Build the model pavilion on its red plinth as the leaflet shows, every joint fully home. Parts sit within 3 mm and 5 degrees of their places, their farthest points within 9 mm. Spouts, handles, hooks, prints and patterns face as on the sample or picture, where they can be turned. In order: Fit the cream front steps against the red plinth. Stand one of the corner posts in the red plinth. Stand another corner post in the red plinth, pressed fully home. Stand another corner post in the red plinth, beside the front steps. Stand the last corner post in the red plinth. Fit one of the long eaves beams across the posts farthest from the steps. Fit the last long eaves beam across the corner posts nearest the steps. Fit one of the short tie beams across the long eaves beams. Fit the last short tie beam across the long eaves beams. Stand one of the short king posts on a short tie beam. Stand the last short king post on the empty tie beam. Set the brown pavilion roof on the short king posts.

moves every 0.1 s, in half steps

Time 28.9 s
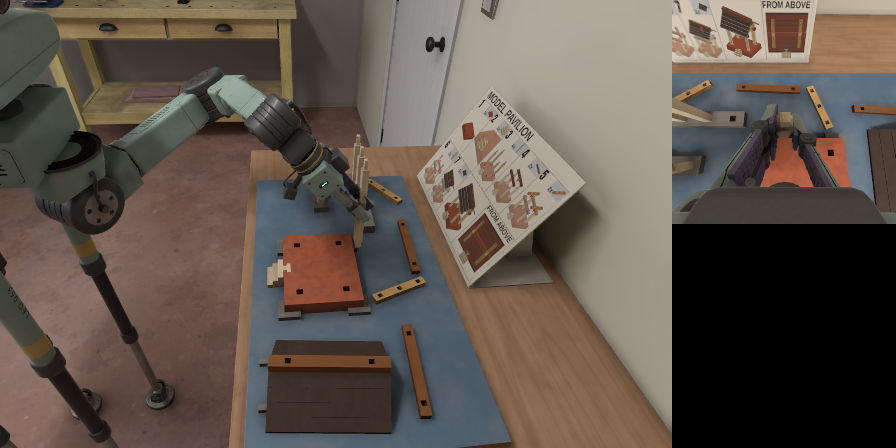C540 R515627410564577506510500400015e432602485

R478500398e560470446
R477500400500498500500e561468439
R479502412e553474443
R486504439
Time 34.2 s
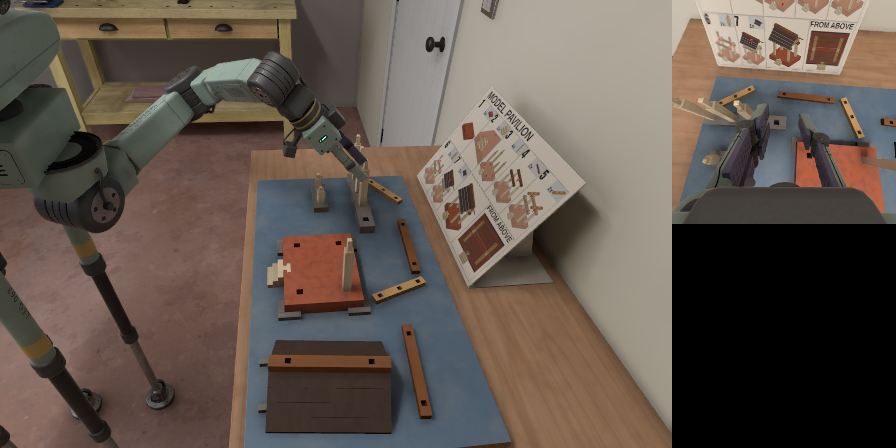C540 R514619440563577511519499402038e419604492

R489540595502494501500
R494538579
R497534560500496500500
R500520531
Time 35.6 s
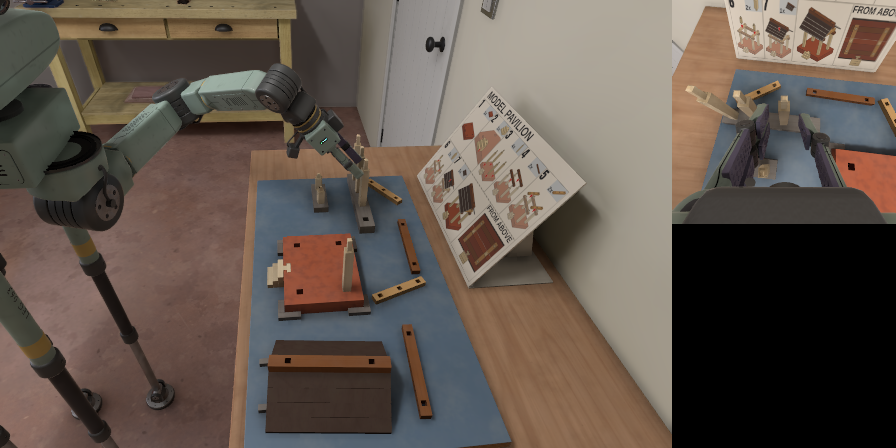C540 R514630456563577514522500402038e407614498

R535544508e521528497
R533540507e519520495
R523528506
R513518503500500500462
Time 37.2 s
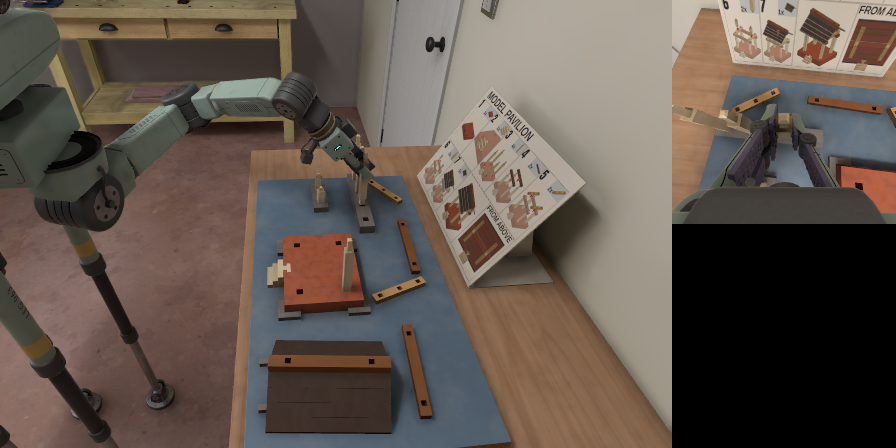C540 R520631456563577514522501402015e412616496

R478460442500504500500
R468482416499508502500
R463496401500508500500e523488491
R459500396498510499500e530490486
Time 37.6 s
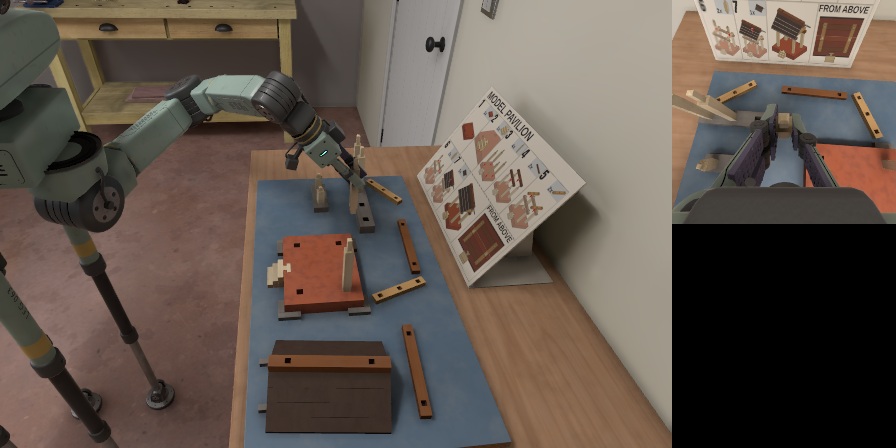C540 R513627438564576511517501401015e416610494

R463502401497510500500e534490484
R465500408499508502500
R476504435499506502500
R487508466
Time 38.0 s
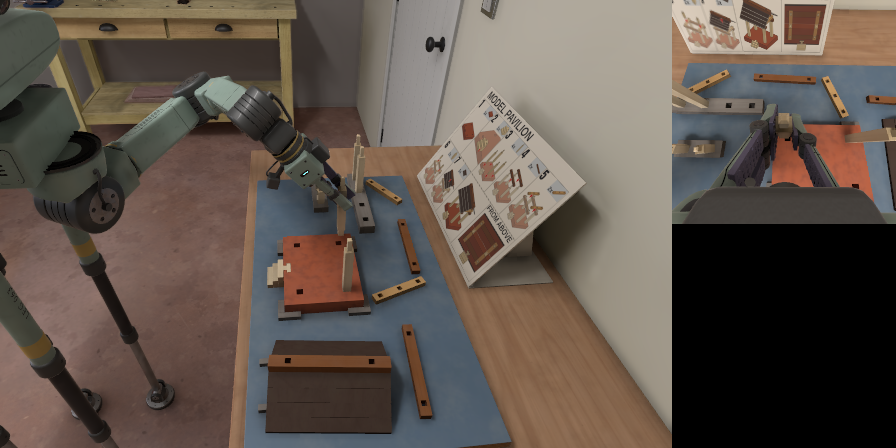C540 R507627421564577507511500401015e423607491

R494508485
R498506496
R500506500
R502506501
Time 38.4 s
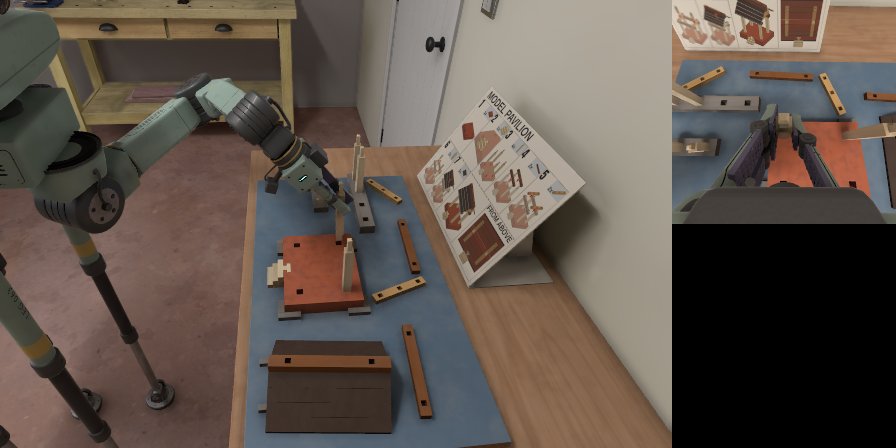C540 R506629420564577507511499401015e423607491

hold
R500502500
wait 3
R500506500502500501500
R500512500
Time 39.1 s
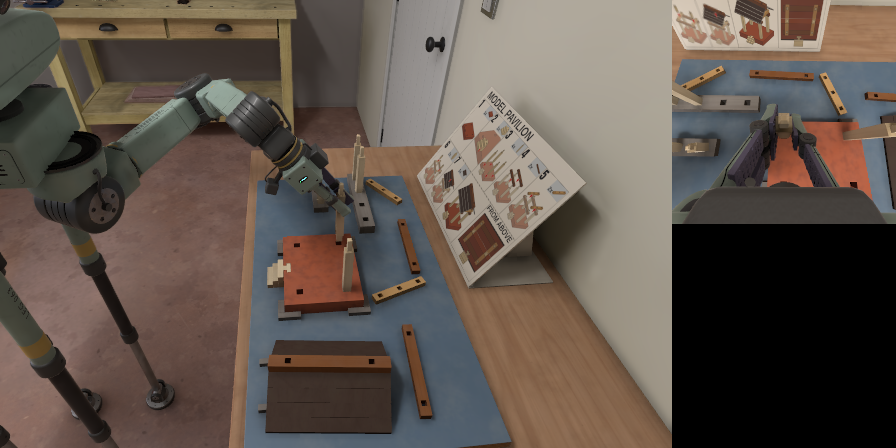C540 R506630420564577507511500401015e424608491

R501514498502502501500
R500516500
R500522500
R500530500
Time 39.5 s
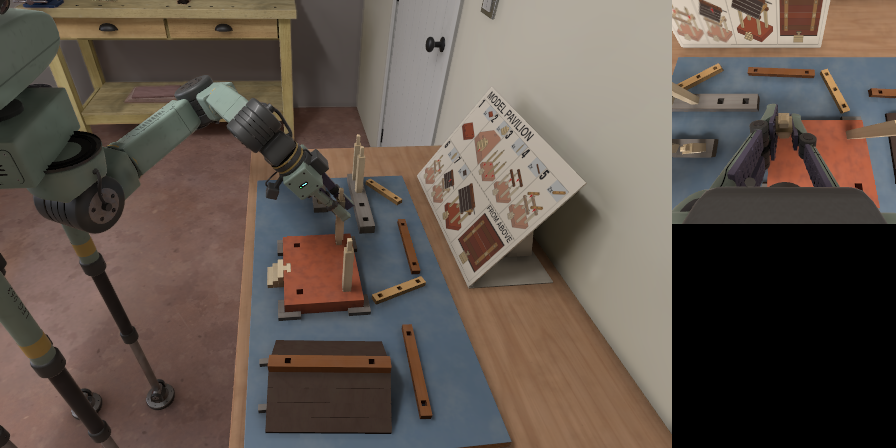C540 R506632420564577507510500401015e423609491

R503544500500500503500
R504554501499500507500
R504554501499500510500
R504546501
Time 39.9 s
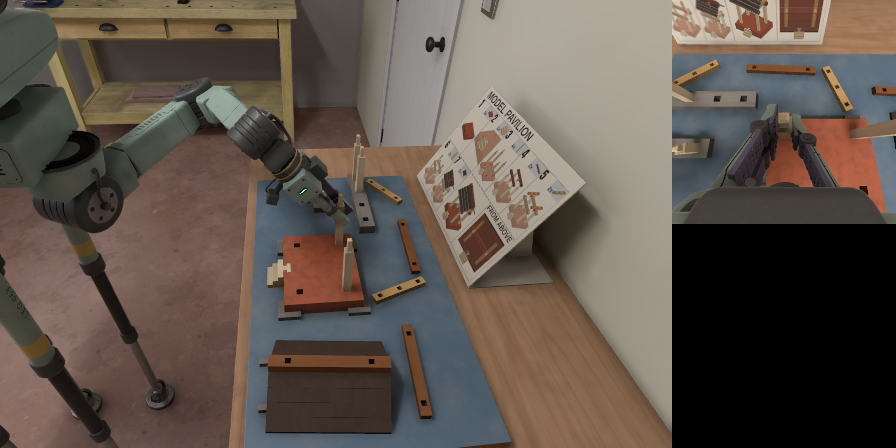C540 R506636420564577507510500401015e423611492

hold
hold
R502520501500500503500
R500504500500500500512e501504498
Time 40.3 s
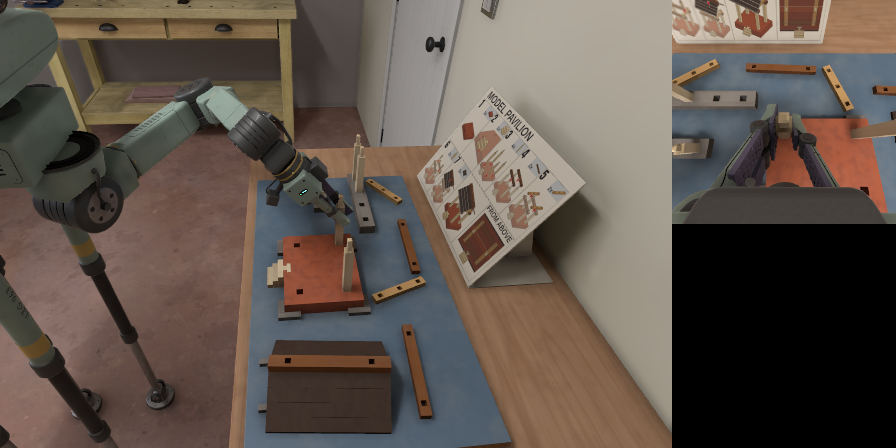C540 R506636420564577507510500401015e423611492

R500500500
hold
hold
R500496500
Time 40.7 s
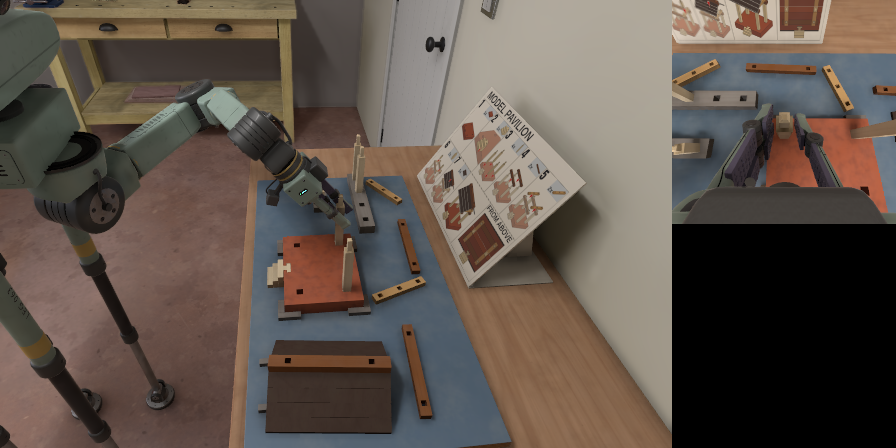C540 R506636420564577507510500401027e423611492

R500474500499500510500
R500450500498500524500
R500432500495500540500
R499428502493500552500
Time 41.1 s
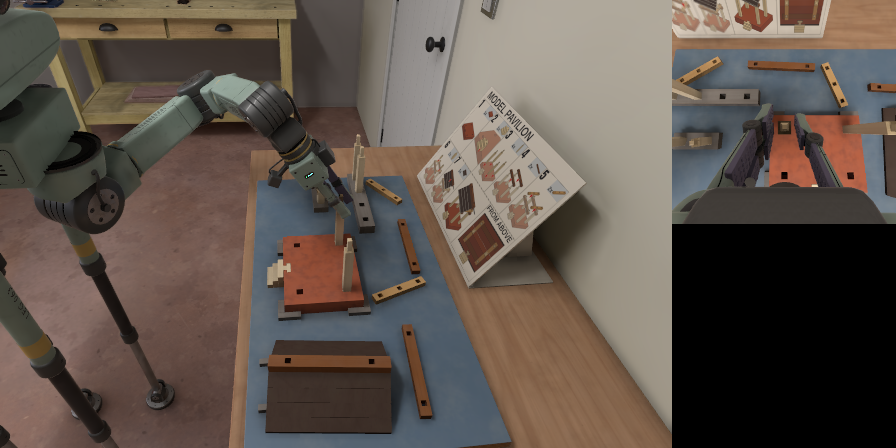C540 R506627420550586506510500401027e428603488

R496436505494500560500e545418446
R498456506494502560473e545430443
R498478506493500552500e542462452
R498496506495500540500e532474462
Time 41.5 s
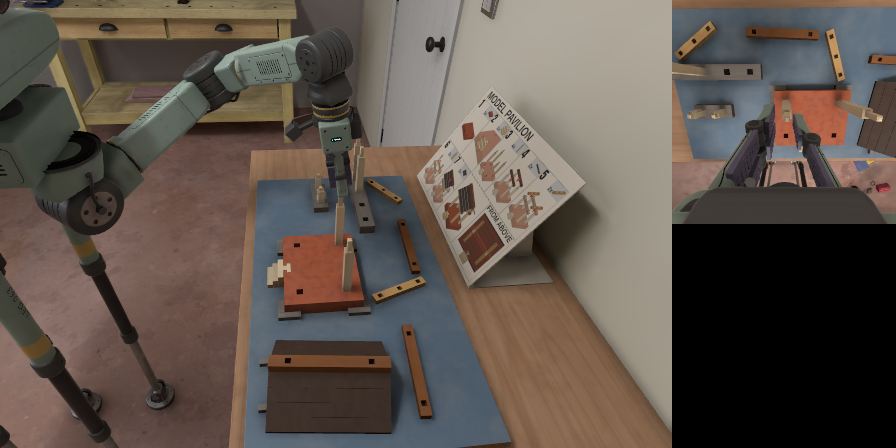C540 R506617421510599501510500400019e437590477

R499502504499500523500
hold
R500502500500500500500
hold
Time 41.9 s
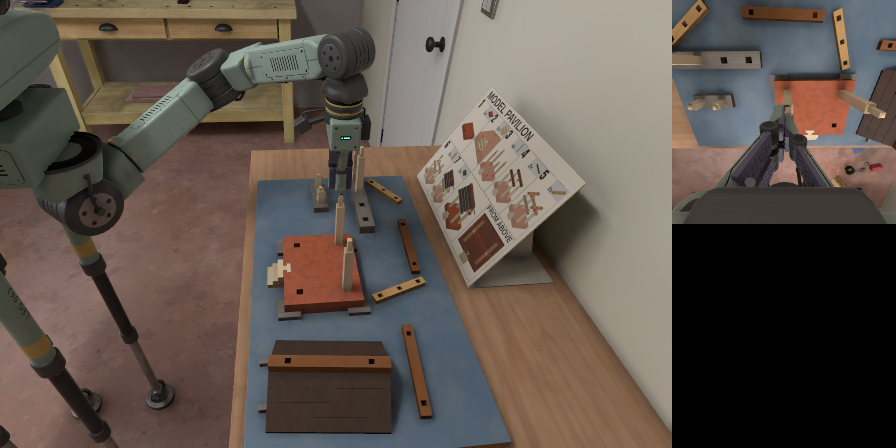C540 R506617422500600500509500400000e439588474

hold
hold
R503506500500498500500
R504512501
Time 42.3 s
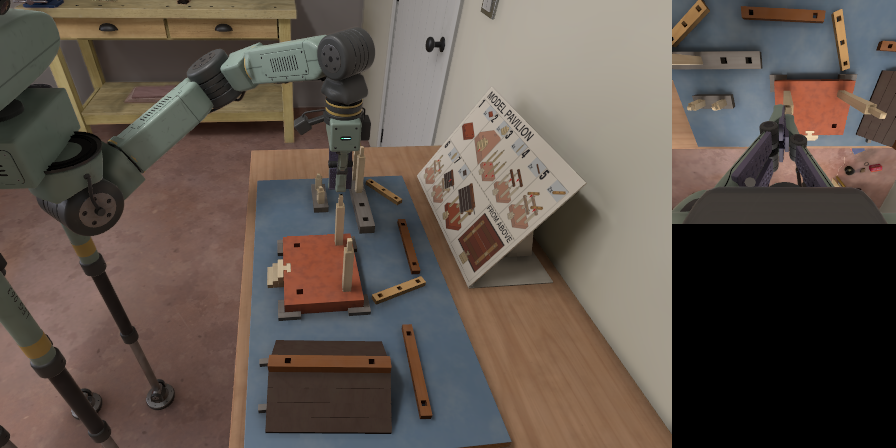C540 R506618422500600500510500400000e439589474

R503516500
R500514500
R500516500
R500524500
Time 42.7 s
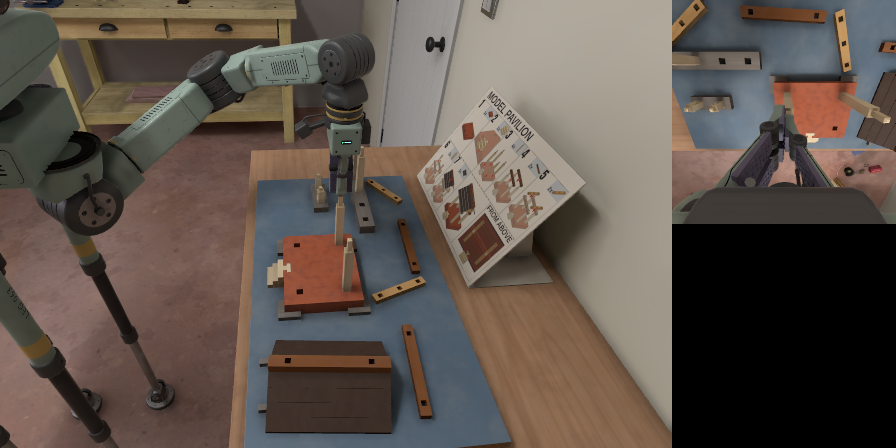C540 R506619422501600500510500401000e439590474

R501532498
R503540500
hold
hold
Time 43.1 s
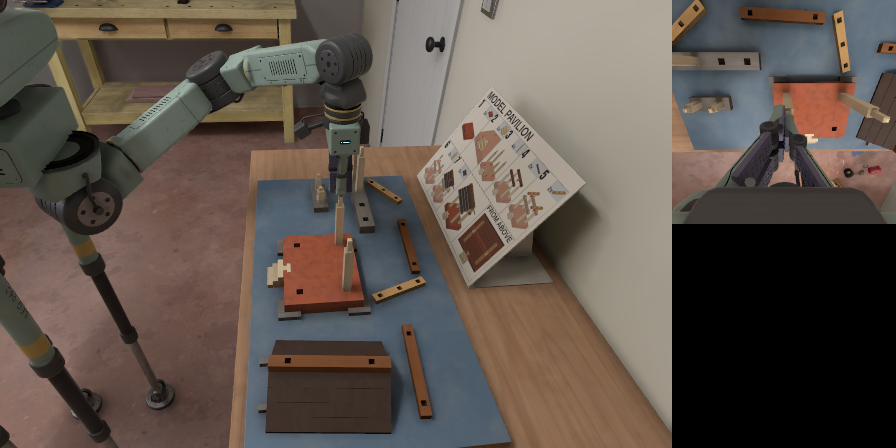C540 R506619422502600499510499401000e439590475

R502522501502500501500
R500504500500500500500
R500492500
R500486500
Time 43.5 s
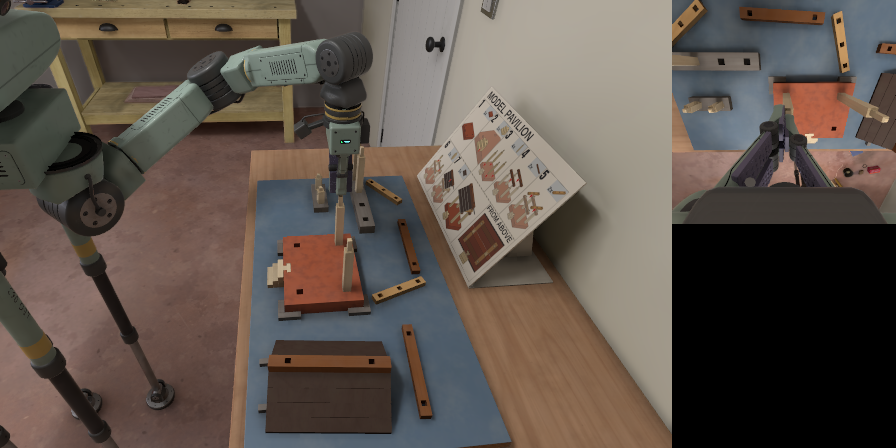C540 R506619422502600499510499401000e439590475

R498486499
hold
hold
hold
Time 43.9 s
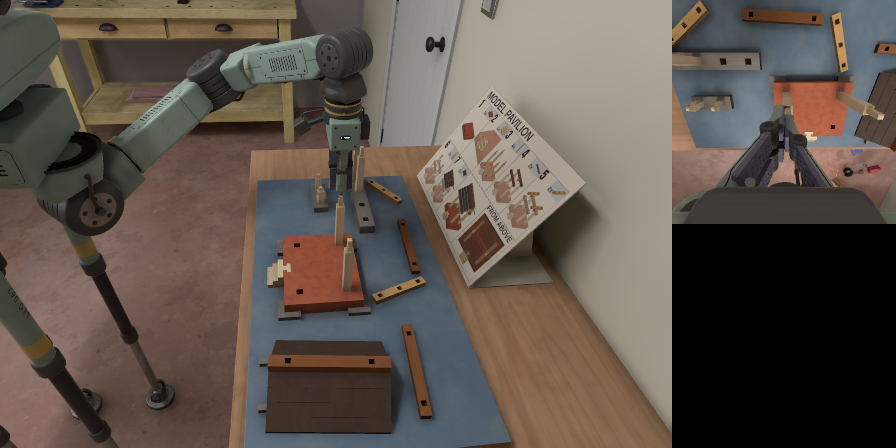C540 R506617422502600499510499401000e439589474

R502494510501498496500
R504488524503498490500
R505486554504498480500
R507488579506496468538
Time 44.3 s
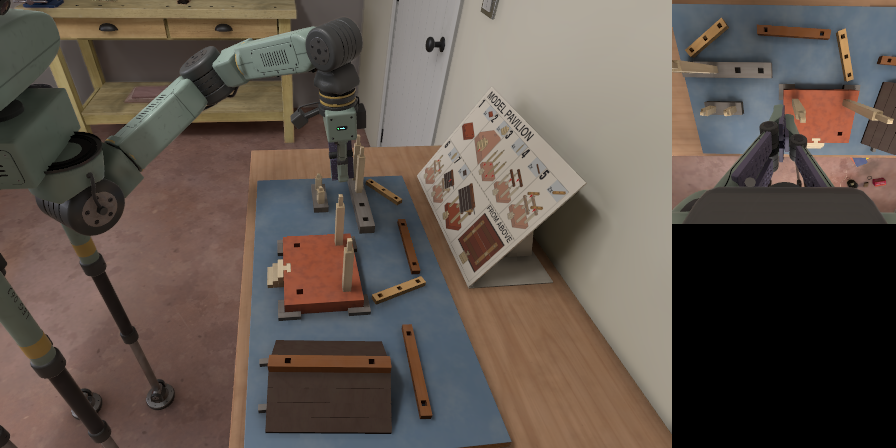C540 R507615430513599501512500401000e434588478

R509494593507496464500
R510498597506496461500
R511504600506496461500
R511512600506496461500
